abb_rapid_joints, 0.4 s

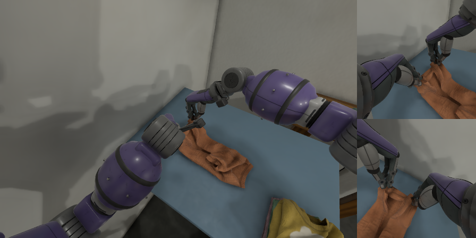R joints 91 24 -80 73 90 -52 -20, 560 13 103, -11 7 -99, 46 89 1, 0, tips 15 39 124, 21 52 126, 3 50 125, -13 47 122. L joints 37 12 -36 122 -11 -97 75, 473 59 104, 21 -29 -93, -83 -56 -2, 0, tips 16 -41 126, 24 -53 126, 5 -49 126, -12 -47 121. Torso joints 460. Base. Head 8 48. Camera 151 11 545, 66 9 -74, 14 -99 0
T_ROB_R: MoveAbsJ [91.2,24.2,-79.6,73.0,90.2,-51.6,-19.5], vmax, fine, tool0;
T_ROB_R: g_MoveTo 0.0;
T_ROB_R: Set_thumb [15.3,39.4,124.3];
T_ROB_R: Set_index [21.4,51.8,126.1];
T_ROB_R: Set_middle [3.2,50.1,124.8];
T_ROB_R: Set_ring [-12.6,46.8,121.8];
T_ROB_L: MoveAbsJ [37.3,12.4,-35.6,122.3,-11.5,-96.5,74.7], vmax, fine, tool0;
T_ROB_L: g_MoveTo 0.0;
T_ROB_L: Set_thumb [16.0,-41.4,125.8];
T_ROB_L: Set_index [24.0,-52.7,126.4];
T_ROB_L: Set_middle [5.4,-49.1,126.3];
T_ROB_L: Set_ring [-12.5,-46.9,121.4];
Set_torso [460.2];
Set_base [0.0,0.0,0.0];
Set_head [8.0,47.9];

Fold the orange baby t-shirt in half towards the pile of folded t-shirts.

T_ROB_R: MoveAbsJ [90.8,32.7,-78.0,82.7,91.3,-51.3,-18.8], vmax, fine, tool0;
T_ROB_R: Set_thumb [21.2,81.3,98.4];
T_ROB_R: Set_index [18.4,24.1,111.5];
T_ROB_R: Set_middle [4.7,38.5,117.5];
T_ROB_R: Set_ring [-12.6,47.6,121.8];
T_ROB_L: MoveAbsJ [41.4,10.9,-43.4,124.2,-14.1,-103.0,77.5], vmax, fine, tool0;
T_ROB_L: g_MoveTo 0.2;
T_ROB_L: Set_thumb [17.5,-67.3,115.7];
T_ROB_L: Set_index [19.7,-35.6,119.4];
T_ROB_L: Set_middle [5.2,-40.9,121.7];
